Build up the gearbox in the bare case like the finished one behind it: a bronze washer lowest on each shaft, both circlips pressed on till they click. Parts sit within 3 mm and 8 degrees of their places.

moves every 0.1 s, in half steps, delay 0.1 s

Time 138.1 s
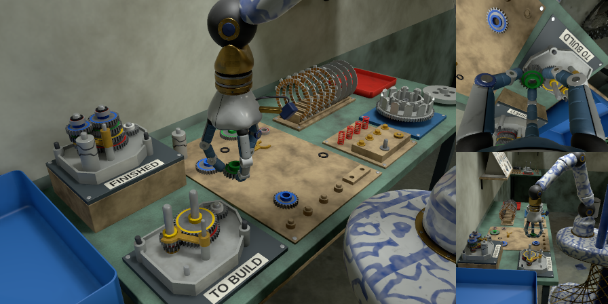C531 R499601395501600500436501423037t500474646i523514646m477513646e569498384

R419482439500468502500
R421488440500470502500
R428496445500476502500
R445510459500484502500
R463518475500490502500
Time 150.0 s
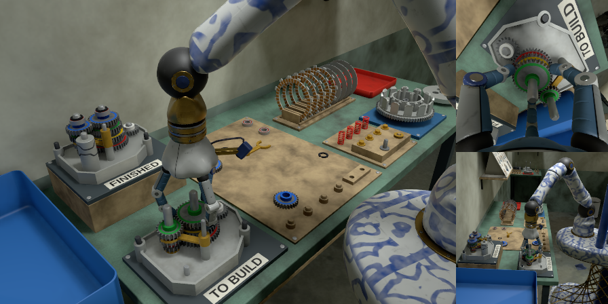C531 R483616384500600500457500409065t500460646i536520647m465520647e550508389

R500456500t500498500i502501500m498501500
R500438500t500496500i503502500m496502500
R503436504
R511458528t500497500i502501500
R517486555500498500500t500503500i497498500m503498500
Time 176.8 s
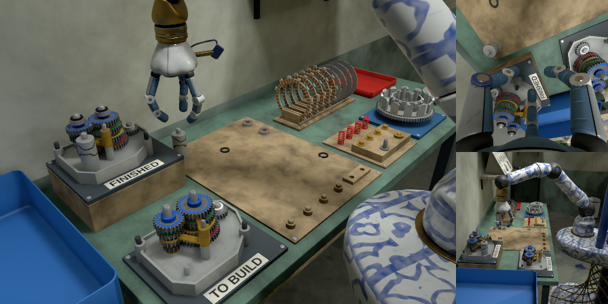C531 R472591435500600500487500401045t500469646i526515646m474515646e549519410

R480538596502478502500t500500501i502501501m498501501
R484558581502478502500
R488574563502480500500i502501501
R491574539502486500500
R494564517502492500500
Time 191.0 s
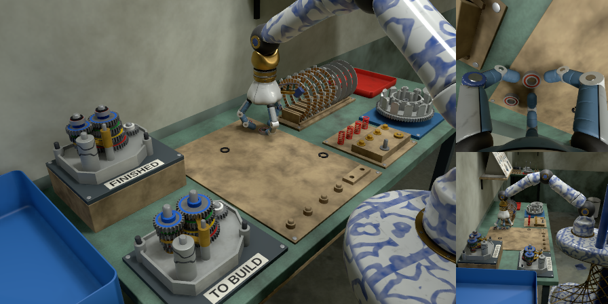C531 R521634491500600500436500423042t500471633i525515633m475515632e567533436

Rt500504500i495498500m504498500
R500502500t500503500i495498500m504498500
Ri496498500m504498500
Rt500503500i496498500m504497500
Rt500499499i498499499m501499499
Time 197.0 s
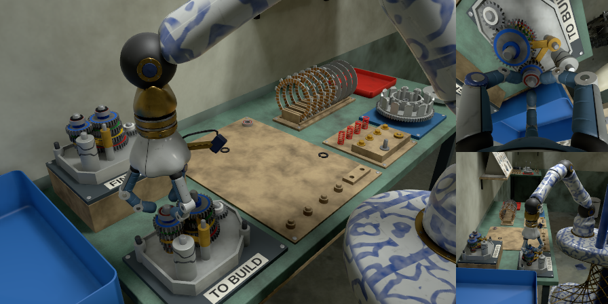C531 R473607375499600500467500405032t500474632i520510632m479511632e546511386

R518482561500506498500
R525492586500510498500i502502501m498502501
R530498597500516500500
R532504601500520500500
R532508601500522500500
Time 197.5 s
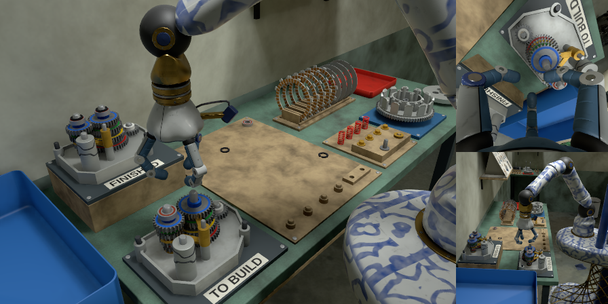C531 R478603393500600500459500409042t500471632i525514633m475514633e553508392

R531510603500524500500
R531510603500524500500
R532512601502524500500
R532514601502524500500
R532514599500524500500
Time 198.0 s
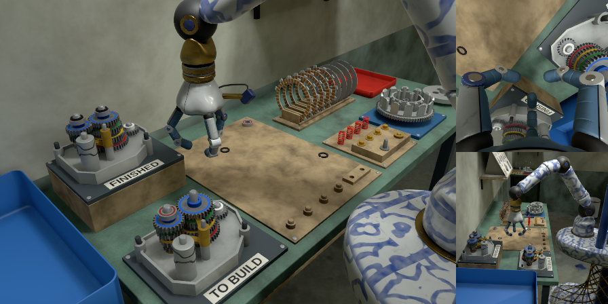C531 R486606421500600500440500420042t500471632i526514633m475515633e557509400

R532516601500524500500
R532518599502524498500
R532518599502524498500
R532518599502524500500
R532520601502522502500
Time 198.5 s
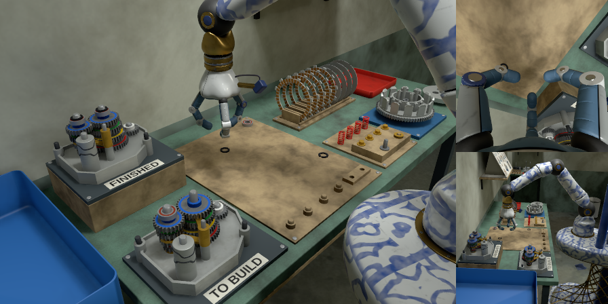C531 R494610449500600500423500436042t500471632i526514633m475515633e558514411

R532522601502522500500
R530522599500524500500
R530524597500524500500
R532526597502524500500
R530528597502522500500
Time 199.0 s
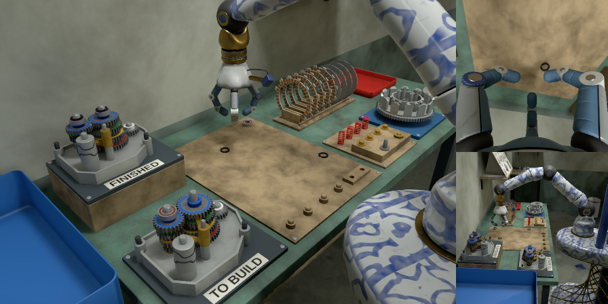C531 R502616476500600499411500455042t500471632i526514633m475515633e558525425

R528532594502518500500
R527534590502514500500
R521536569502510500500
R514534546502506500500
R507520523
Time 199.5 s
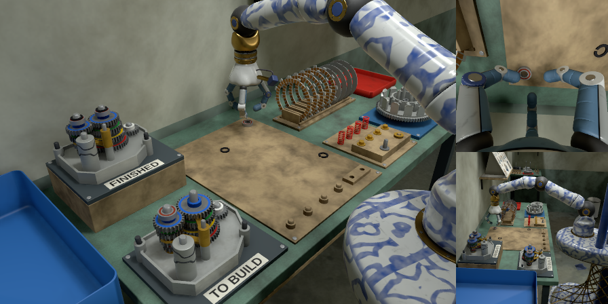C531 R509625501500600499405500470042t500471632i526514633m475515633e557545438

hold
R500500500
hold
R500502500
R498512500
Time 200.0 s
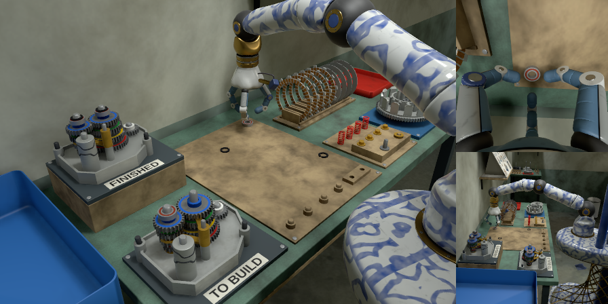C531 R510628504500600500404500471042t500471632i526514633m475515633e557549439

R498526500
R498530502
R500528500t500504501i497499500m503498500
R500522500t500506501i495498500m505497500
R500514500
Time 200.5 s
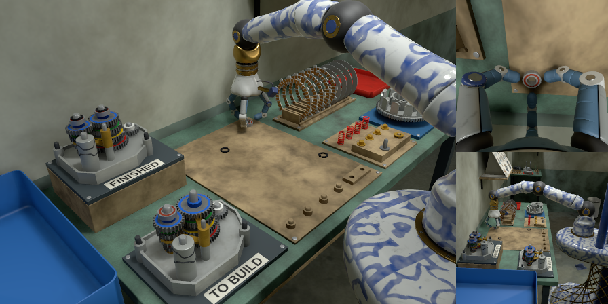C531 R510634504500600500404500470041t500472632i525514633m475514633e556552440

R500506500t500504500i495497500m505497500
Rt500503500i496497500m505497500
Ri496497500
Rt500498499i499500499m501499499
Rt500500498i496498497m503498497
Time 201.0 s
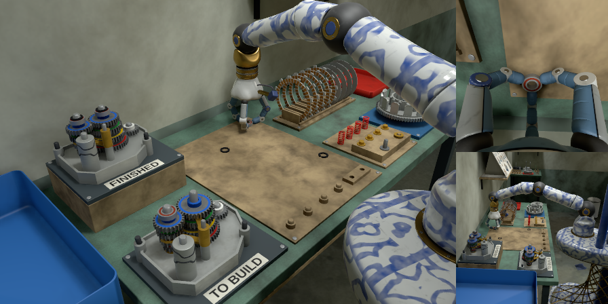C531 R510636504500600500404500470028t500478633i519511633m481511633e556552440

Rt500503497i494497496m506497496
Rt500505497i493496496m507497496
Ri494497497
R500496500m506497497
R500478498t500504499
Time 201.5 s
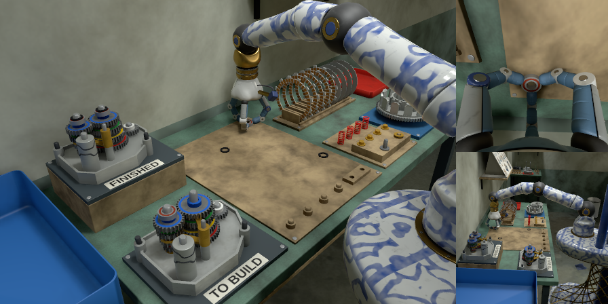C531 R510636504500600500404500471027t500478631i518510631m482510632e556553440

R497458490
R492448465
R485444440
R480448419
R476454406
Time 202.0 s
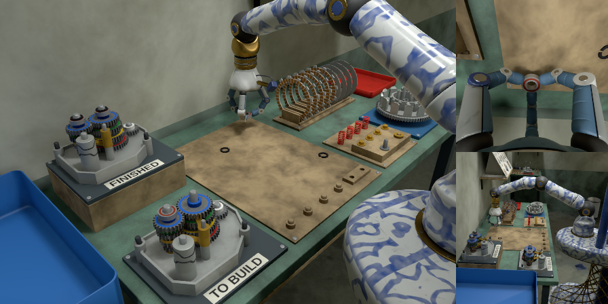C531 R508626497500600501404500471027t500478632i518510631m482510632e557540435

R474460400
R475466398
R475470396498500500500
R475472396
R473472396
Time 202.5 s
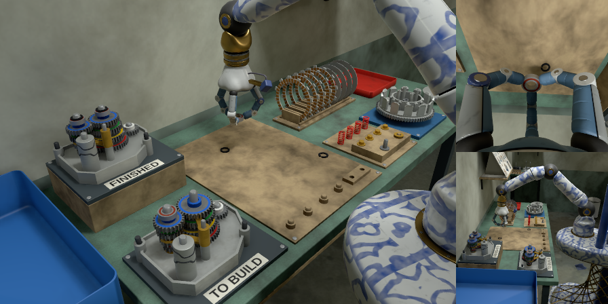C531 R502615469500600501404500471027t500478632i518510631m482510632e558520419

R473474396
R473478396498500500500
R475478396
R473480394
R473482394i495496497m506496497
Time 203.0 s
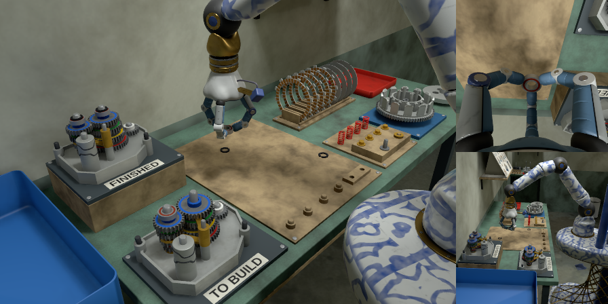C531 R495609440500600501404500471026t500478632i518510631m482510632e559509404

R473482394
R473482396
R473486394
R473488394
R473490394
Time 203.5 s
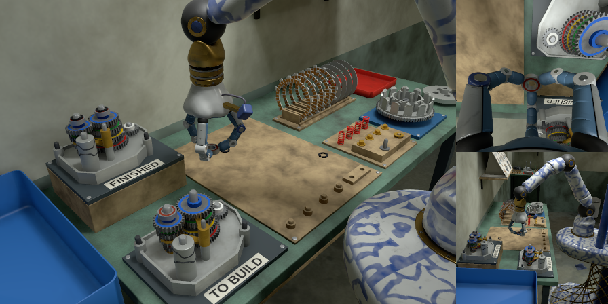C531 R489604411500600501404500471026t500478632i518510631m482510632e559505392

R475492398
R479500413
R484506435
R492506465
R497502490498500502500
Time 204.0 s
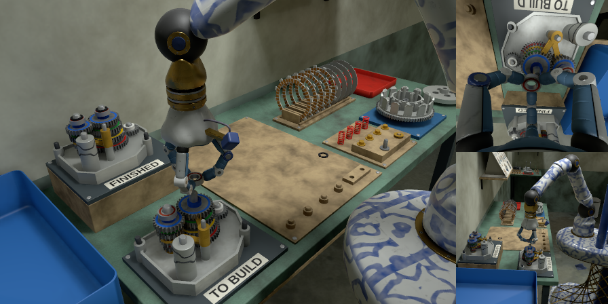C531 R483604386500600501404501471026t500478632i518510631m482510632e556504384

R500500500
hold
hold
R500508502
R500514502
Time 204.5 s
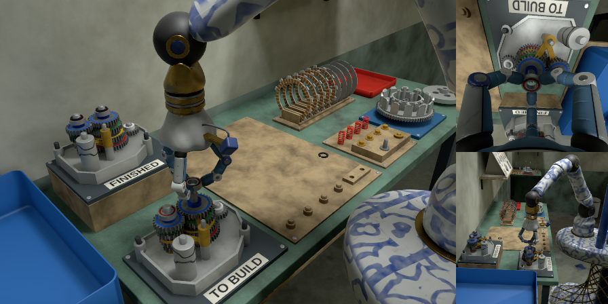C531 R483604384500600500404500471026t500478632i518510631m482510632e555504384

R500518502
R502518500
R502520500
R500520500
R500516500
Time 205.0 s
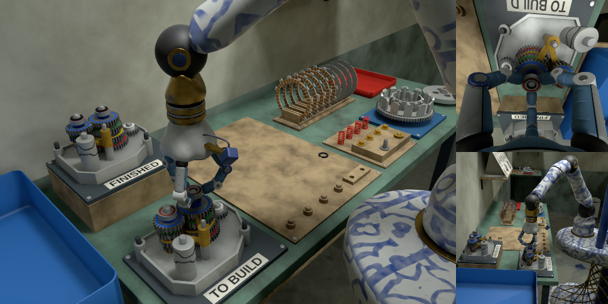C531 R483609384500600500404500471026t500478632i518510631m482510632e553506384

R500510500t500504497i495496498m505496497
hold
hold
hold
Rt500502499i497498499m503498499
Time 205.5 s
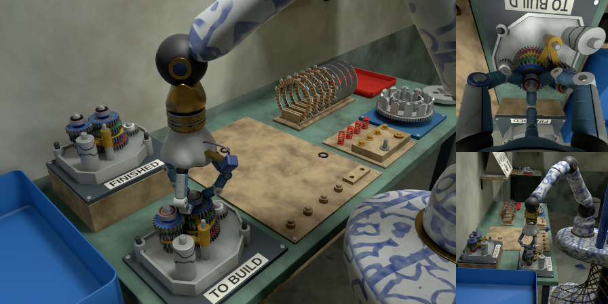C531 R483611384500600500404500471026t500477631i519509632m482509632e552506385

R500498500t500501500i499500500m501500500
R500496500t500499500i501501500m499501500
R500492500t500498500i502501500m499501500
R500478500t500498499i502501499m498501499
R502466502t500497499i502501499m498501499
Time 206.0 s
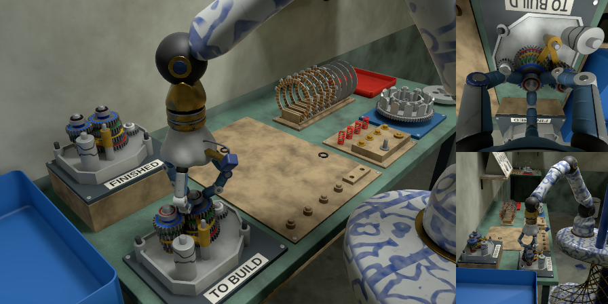C531 R483611384500600500404500471030t500476632i520511633m481510632e553506385

R504464515t500498500i503502500m496502500
R506470531t500498501m496502501
R509484560i502502501m497502501
R513496586t500501501i500501501m500501501
R516506599
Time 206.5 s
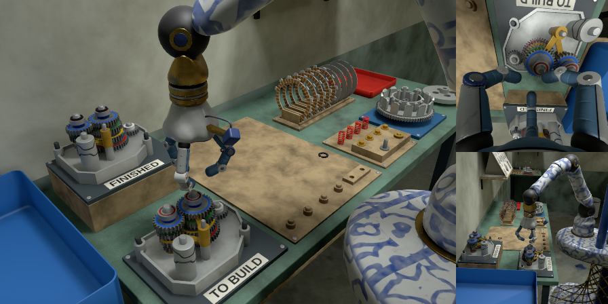C531 R484603392499600500404499471037t500473632i523513632m477513632e557504386

R517514601i499500500m501500500
R517518601
R515520601
R515524601
R516526599
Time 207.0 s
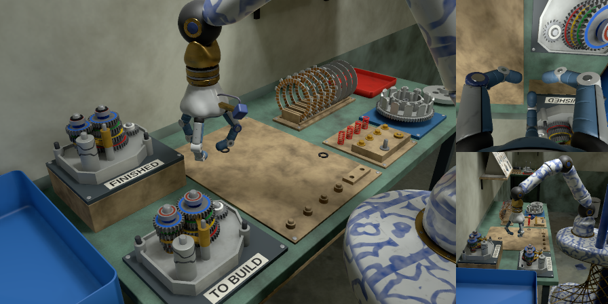C531 R488607419500600499404499471036t500474633i522513633m477513633e557507397

R518528599
R518530599
R516534597
R516536597
R516540593502500498500
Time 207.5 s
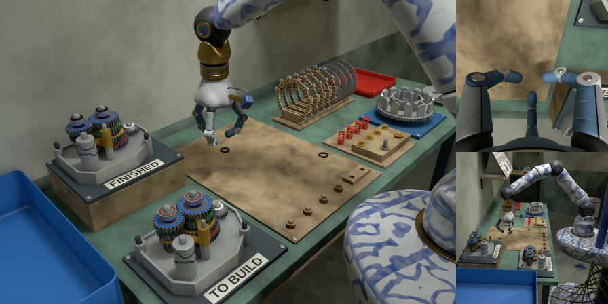C531 R491615447500600499404499471036t500474633i522513633m477513633e555516411

R515544587
R510546568
R506542545
R503526523
hold
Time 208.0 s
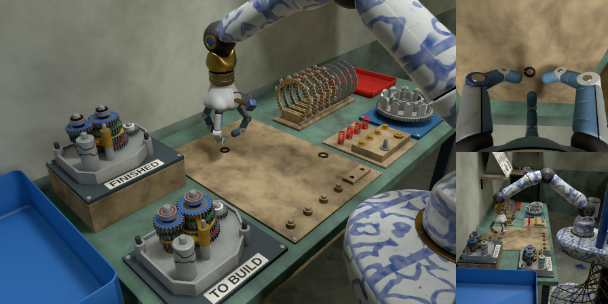C531 R494627467501600499404500471036t500474633i522513633m477513633e552528423

hold
hold
hold
hold
R500514498
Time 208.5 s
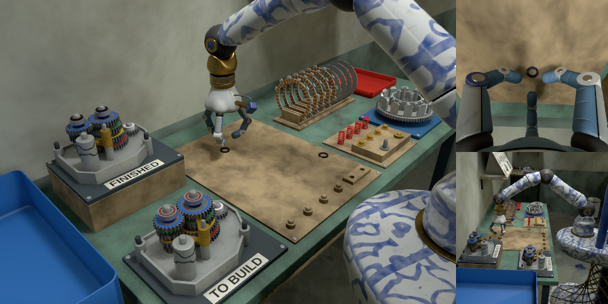C531 R494628468500600500404500471036t500474633i522513633m477513633e552529423

R498528498500498500500e490508499
R498530500
R500528500
R500520500
R500514500
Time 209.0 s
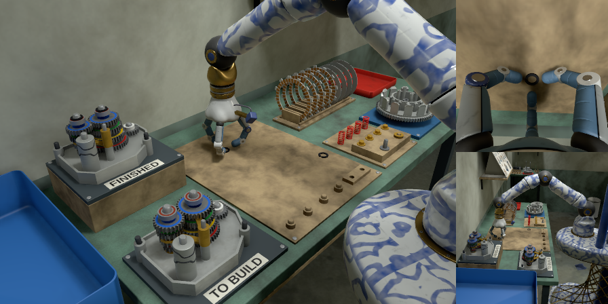C531 R494635468500600500405500470036t500474633i522513633m477513633e550531424

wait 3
R500500498
R500502498
Rt500505500i496497500m504498500
hold
Ri496498500m504498500
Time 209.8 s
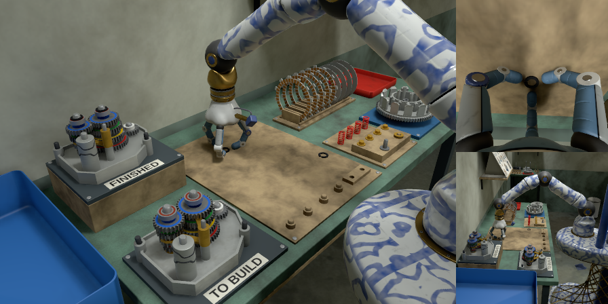C531 R494636468500600500405500470034t500475633i522513632m478513633e549532424

Rt500503500i496498500m504498500
Rt500503500i496498500m504498500
R500502500t500503500i496498500m504498500
Rt500503500i496498500m504497500
Rt500503500i496498500m504498500
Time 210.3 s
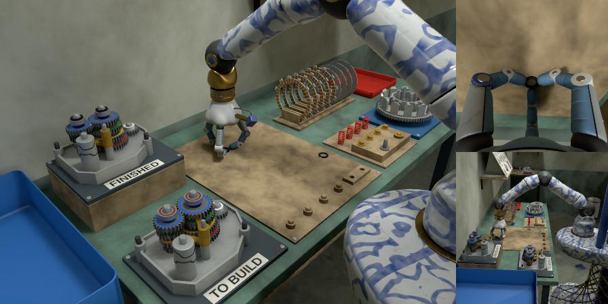C531 R494636468500600500405500470021t500481632i515509632m484509632e549532424

Rt500500499i499499499m501499499
Rt500502498i496498497m504498497
hold
hold
R500478498500500502500
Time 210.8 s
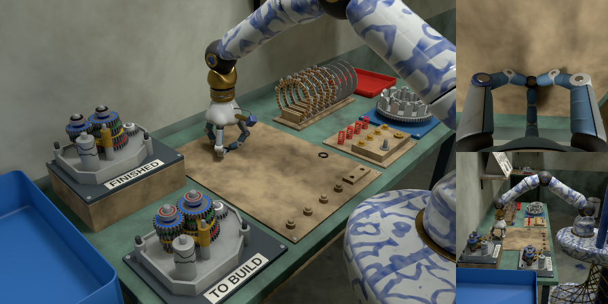C531 R494636468500600500405500470019t500482632i515508632m485508632e549532424

R499456492t500503498i495497497m505498497
R492442467t500504498i494497496m506497496
R485438442i494496496m507497496
R480442421t500505497i493496495m508496495
R477450410i492495495
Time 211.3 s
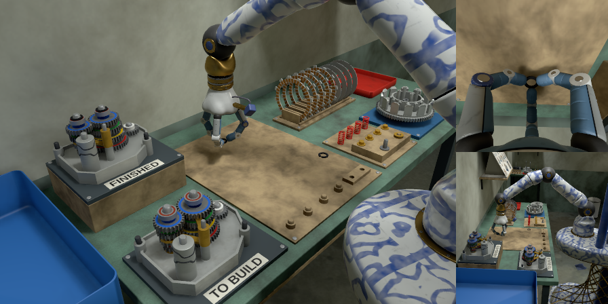C531 R493625461499600500405499470019t500482632i514508632m485508632e552524419

R476456404t500506496m509496494
R476460400i491494494m510495494
R475464398
R475468398498502500500t500507496i490493493m512495493
R474472400
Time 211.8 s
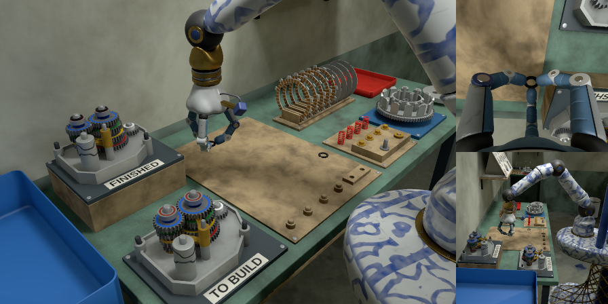C531 R486613434499600501405499470019t500482632i514508632m485508632e553513404

R474474400t500509495i489493492m513494491
R473476396i488492491m514494490
R473476396
R475480396t500510494i487491490m515493489
R475482396
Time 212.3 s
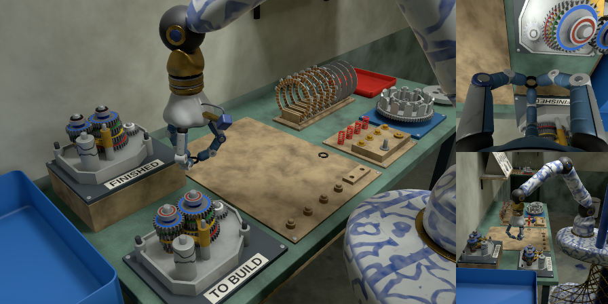C531 R480606405499600501404500471019t500482632i514508632m485508632e552508391

R473486396t500511493i486491489m516493488
R474490400t500512492i485490488m517492487
R480498419
R485506442i484489487m519492486
R492506469t500513491i484489486m519492485
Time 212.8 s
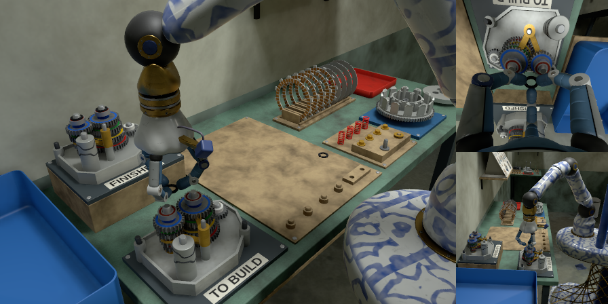C531 R474603379500600501404500471018t500482632i514508632m485508632e549508382

hold
Rt500514490i482488485m520491484
Rt500515490i482488484m521491483
R500502500
R500508500t500516489i481487483m522490482
